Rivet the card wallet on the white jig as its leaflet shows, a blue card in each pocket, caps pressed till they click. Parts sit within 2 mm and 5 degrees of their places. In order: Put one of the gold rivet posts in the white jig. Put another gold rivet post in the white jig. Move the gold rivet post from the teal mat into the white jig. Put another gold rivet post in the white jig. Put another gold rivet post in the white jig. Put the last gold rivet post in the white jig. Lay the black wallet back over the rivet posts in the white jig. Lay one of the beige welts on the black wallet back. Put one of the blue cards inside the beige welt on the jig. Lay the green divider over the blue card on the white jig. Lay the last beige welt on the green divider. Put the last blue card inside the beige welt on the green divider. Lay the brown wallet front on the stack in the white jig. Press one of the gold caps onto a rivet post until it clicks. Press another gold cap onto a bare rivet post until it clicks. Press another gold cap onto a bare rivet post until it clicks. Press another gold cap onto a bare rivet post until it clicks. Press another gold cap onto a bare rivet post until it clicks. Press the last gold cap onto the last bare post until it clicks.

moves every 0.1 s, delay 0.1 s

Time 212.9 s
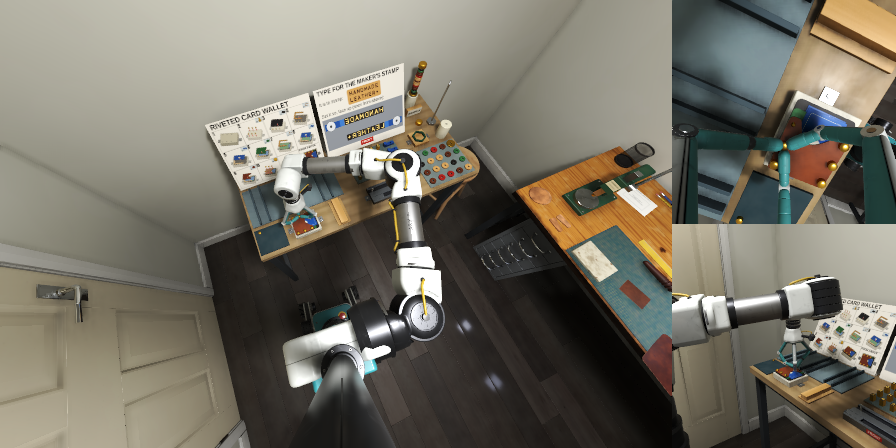C569 R461738351499600500529501404006t500492665i509505665m492505665e548644348

R500503498i498499500m502500500
R500501498t500499500i500500501m500500501e499498500
R500500498i501501500m499501500
R500499498t500498500i502501500m498501500
Rt500497500i503502500m497502500
R500498498t500496501
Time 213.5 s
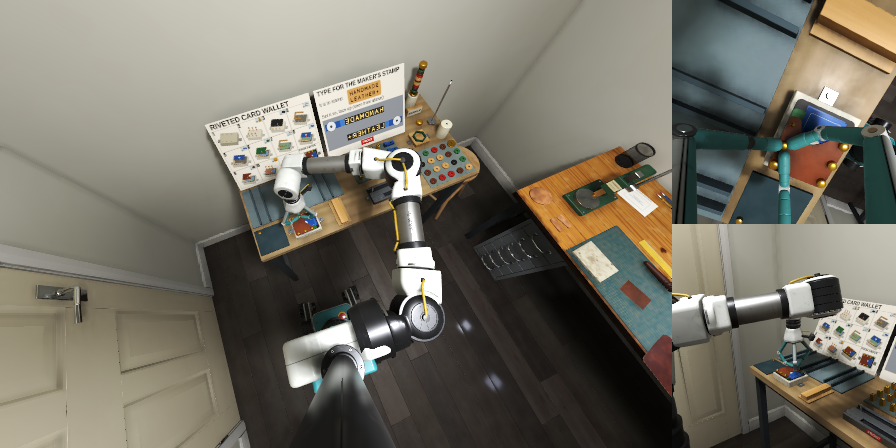C569 R462738350500600500529500404008t500491665i510506665m491506665e548643347

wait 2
Rt500498501i501500501m499501501
R499499499t500498501m498501501
R499498499t500498501
R497494498i501501501m499500501
R492491496m499500501
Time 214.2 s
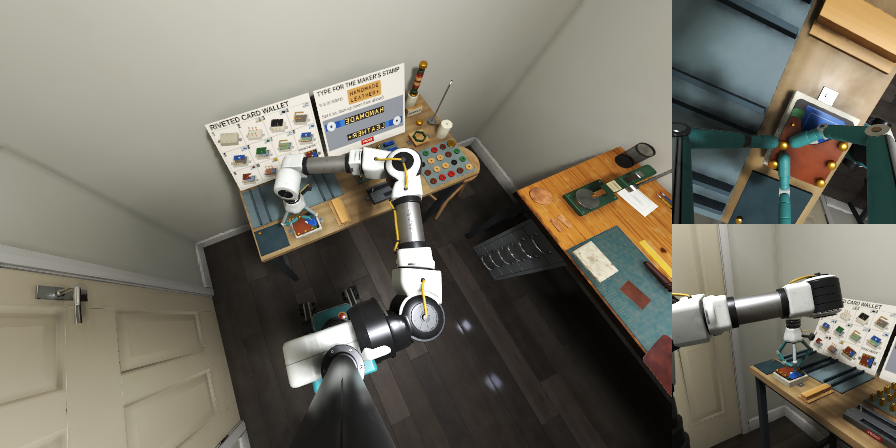C569 R462737350500600500529500404017t500485667i513507666m487508666e548643347

R478491490
R463495484
R450498479500499500500
R442500477
R439499476
